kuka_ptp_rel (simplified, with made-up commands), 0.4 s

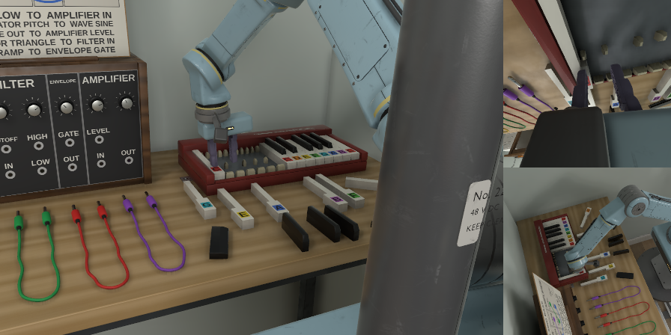R joints 8 50 19 86 -41 58 7, 647 21 58, 0 -9 -100, 0 -100 9, 32. Torso joints 494. Camera -220 361 415, 84 -41 -37, -42 -91 4

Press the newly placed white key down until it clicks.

PTP_REL {A1 -0.27, A2 1.02, A3 -0.40, A4 -0.09, A5 -0.12, A6 -1.07, A7 0.73}
